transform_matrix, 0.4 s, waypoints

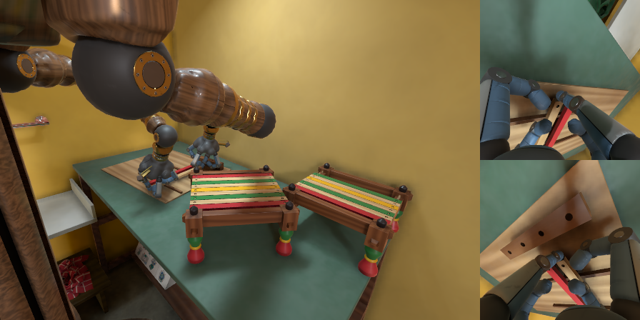R 744 199 30, 3 31 -95, -99 -12 -7, 18, tips 0 -4 180, 34 0 132, 0 34 132, -34 0 132. L 442 223 30, 3 46 -89, -88 44 19, 17, tips 0 3 180, 34 0 132, 0 -34 132, -34 0 132. Base. Camera -127 -552 517, 80 47 -37, 52 -85 3
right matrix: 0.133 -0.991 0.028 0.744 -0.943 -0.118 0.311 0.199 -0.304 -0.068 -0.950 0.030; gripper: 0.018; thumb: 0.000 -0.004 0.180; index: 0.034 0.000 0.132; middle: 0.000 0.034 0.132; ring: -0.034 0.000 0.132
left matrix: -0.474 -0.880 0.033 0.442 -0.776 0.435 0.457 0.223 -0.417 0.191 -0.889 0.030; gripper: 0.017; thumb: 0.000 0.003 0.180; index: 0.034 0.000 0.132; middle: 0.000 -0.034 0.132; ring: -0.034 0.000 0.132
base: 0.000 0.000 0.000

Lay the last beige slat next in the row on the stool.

right matrix: 0.100 -0.995 0.027 0.744 -0.950 -0.088 0.300 0.182 -0.296 -0.056 -0.954 0.064; gripper: 0.003; thumb: 0.000 0.004 0.176; ring: -0.035 0.000 0.132
left matrix: -0.496 -0.867 0.052 0.447 -0.765 0.464 0.447 0.214 -0.412 0.182 -0.893 0.065; gripper: 0.003; thumb: 0.000 -0.004 0.177; index: 0.034 0.000 0.133; middle: 0.000 -0.035 0.132
